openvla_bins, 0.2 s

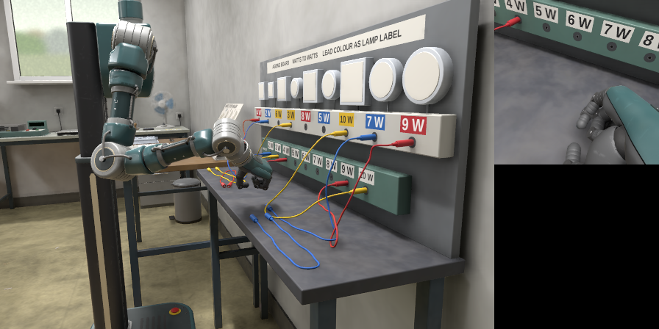R 13 68 1041, -15 79 60, 93 -9 35, 10, tips 18 29 106, 17 65 108, 7 44 74, -10 40 66, -21 39 60. Base. Camera 1085, -3 -98 -18

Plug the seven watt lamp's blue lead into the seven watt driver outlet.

142 140 115 128 123 126 27 128 128 128 128 128 128 128 128 128 128 128 128 128 128 128 128 128 128
